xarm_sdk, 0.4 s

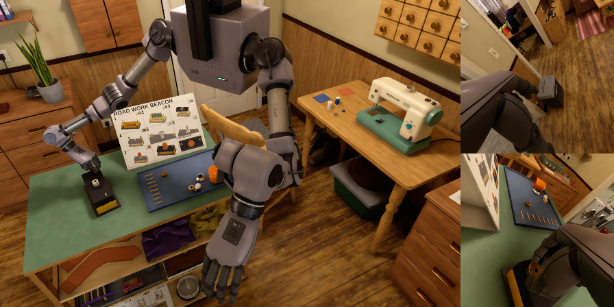R 370 -521 97, 0 0 -100, -34 94 0, 19, tips 15 30 124, 22 64 125, 5 63 124, -11 40 64, -27 38 58. L 592 424 470, 0 0 -100, -100 0 0, 96, tips 15 12 123, 26 -105 124, 5 -106 125, -16 -106 122, -40 -102 103. Base. Camera 840 642 1050, -61 -46 -65, -57 82 -5
right.set_servo_cartesian([369.7, -520.7, 97.3, -179.8, 0.0, -159.9])
right.set_gripper_position(169)
right.move_thumb(15.1, 29.7, 124.2)
right.move_index(22.0, 64.2, 124.9)
right.move_middle(5.0, 63.3, 124.5)
right.move_ring(-11.3, 39.9, 64.1)
right.move_little(-27.1, 37.7, 58.2)
left.set_servo_cartesian([592.2, 424.3, 469.8, -180.0, 0.0, -90.0])
left.set_gripper_position(850)
left.move_thumb(15.0, 12.0, 123.1)
left.move_index(25.9, -105.4, 124.4)
left.move_middle(5.0, -106.2, 125.3)
left.move_ring(-16.1, -106.3, 121.7)
left.move_little(-39.7, -102.0, 103.2)
base.move(0.0, 0.0, 0.0)

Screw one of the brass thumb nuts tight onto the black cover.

right.set_servo_cartesian([369.5, -520.5, 97.1, -179.7, 0.1, -188.7])
right.set_gripper_position(29)
right.move_thumb(18.0, 57.0, 114.1)
right.move_index(21.0, 50.1, 120.9)
right.move_middle(5.0, 51.8, 119.9)
right.move_ring(-11.4, 40.0, 59.3)
right.move_little(-27.1, 37.7, 55.4)
left.set_servo_cartesian([592.2, 424.5, 470.0, -180.0, 0.0, -90.0])
